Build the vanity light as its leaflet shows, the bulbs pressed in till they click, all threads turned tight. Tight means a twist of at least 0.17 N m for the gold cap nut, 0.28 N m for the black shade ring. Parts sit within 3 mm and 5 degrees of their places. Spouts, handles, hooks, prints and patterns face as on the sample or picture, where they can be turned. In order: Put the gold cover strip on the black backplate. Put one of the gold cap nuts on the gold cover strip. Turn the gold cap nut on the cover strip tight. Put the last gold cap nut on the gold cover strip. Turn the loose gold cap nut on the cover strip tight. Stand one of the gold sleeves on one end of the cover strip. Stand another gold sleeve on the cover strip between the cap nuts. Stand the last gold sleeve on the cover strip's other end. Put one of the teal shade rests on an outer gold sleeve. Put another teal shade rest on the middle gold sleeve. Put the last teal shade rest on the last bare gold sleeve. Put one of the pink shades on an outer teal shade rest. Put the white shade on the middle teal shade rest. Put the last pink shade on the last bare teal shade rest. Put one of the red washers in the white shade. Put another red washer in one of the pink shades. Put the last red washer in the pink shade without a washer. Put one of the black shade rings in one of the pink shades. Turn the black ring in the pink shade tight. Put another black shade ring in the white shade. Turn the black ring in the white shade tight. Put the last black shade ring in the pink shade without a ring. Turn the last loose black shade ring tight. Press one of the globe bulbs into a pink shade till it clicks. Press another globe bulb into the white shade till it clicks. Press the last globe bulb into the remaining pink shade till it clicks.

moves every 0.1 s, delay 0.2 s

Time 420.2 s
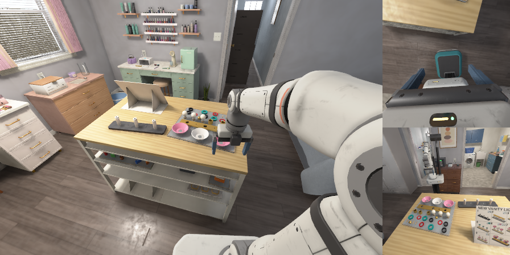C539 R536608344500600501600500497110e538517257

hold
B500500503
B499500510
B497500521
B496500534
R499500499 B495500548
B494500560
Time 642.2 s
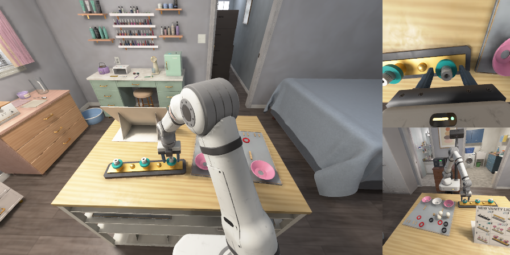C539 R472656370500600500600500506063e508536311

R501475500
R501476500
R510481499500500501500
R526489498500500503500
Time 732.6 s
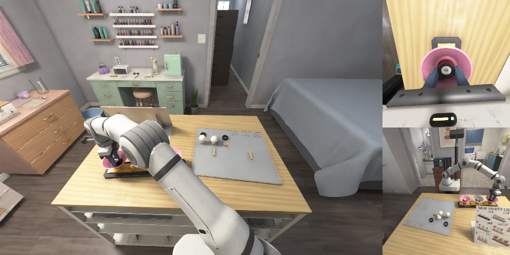C539 R400649365500600500505500600041e471563312

R500500500501558500500
R500500500501558500500
R500500500500557500500
R500500500500557500500
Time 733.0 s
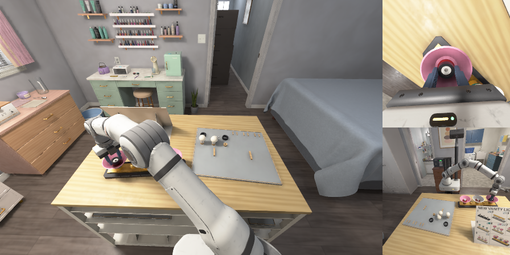C539 R400649365500600500571500571040e471563312

R500500500500557500500
R500500500500557500500
R500500500500557500500
R500500500501558499500
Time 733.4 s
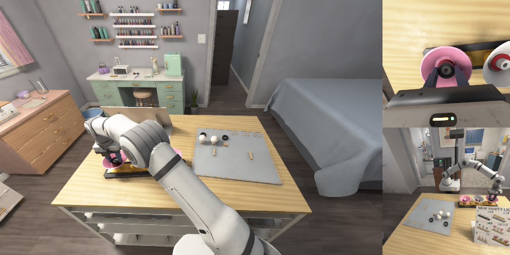C539 R400649365500600500600500495040e471563312

R500500500500558499500
R500500500500557500500
R500500500501557500500
R500500500501557500500
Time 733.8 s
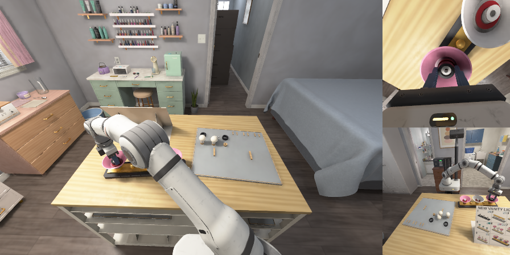C539 R400649365500600500563500422040e471563312

R500500500501557500500
R500500500501554500500
R500500500501534500500
R500500500501513500500
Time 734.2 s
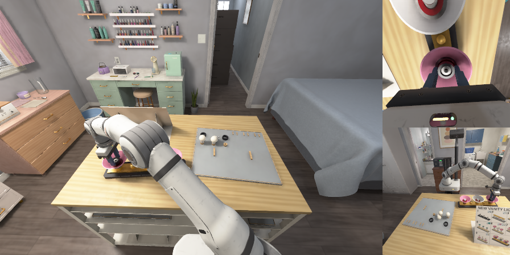C539 R400650365500600500475500403040e471564312

hold
R500500500500500500500
hold
hold
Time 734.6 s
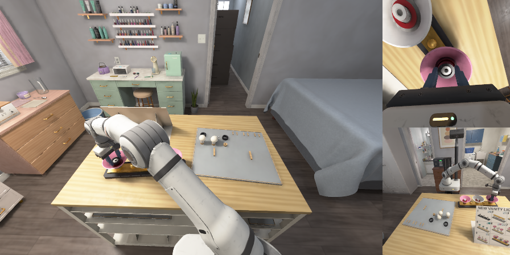C539 R400650365500600500456500410040e471563312

R500500500500500500510
R500500500500500500509
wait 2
R500500500500496500500
R500500500500477500500
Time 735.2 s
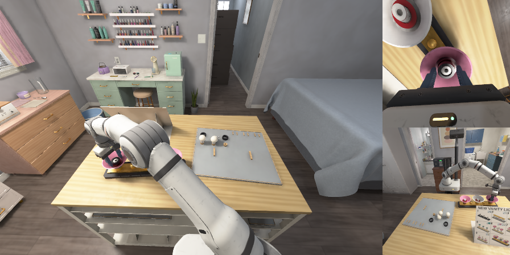C539 R400650365500600500456500410049e471563312

R500500500500456500500
R500499499500445500500
R500499499500443500500
R500500500499443500500
